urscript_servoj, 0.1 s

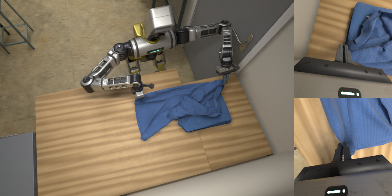R joints 93 57 -73 128 -80 96 -12, 348 -175 67, 10 12 -99, 99 -9 9, 5. L joints 122 88 -102 120 -99 79 28, 435 387 111, 57 3 -82, -6 -99 -8, 3. Torso joints 230. Base. Camera 805 -319 1223, -35 14 -93, 32 95 3
servoj([1.6208, 0.9888, -1.2740, 2.2370, -1.3975, 1.6758, -0.2120]) # right
rq_move(243) # right
servoj([2.1364, 1.5314, -1.7847, 2.1015, -1.7320, 1.3710, 0.4936]) # left
rq_move(247) # left
set_torso([0.230])
set_base([0.000, 0.000, 0.0000])

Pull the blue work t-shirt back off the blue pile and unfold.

servoj([1.6719, 0.9737, -1.2434, 2.2087, -1.3700, 1.7268, -0.2189]) # right
rq_move(245) # right
servoj([2.1513, 1.5022, -1.7555, 2.0791, -1.7120, 1.3958, 0.4964]) # left
rq_move(250) # left
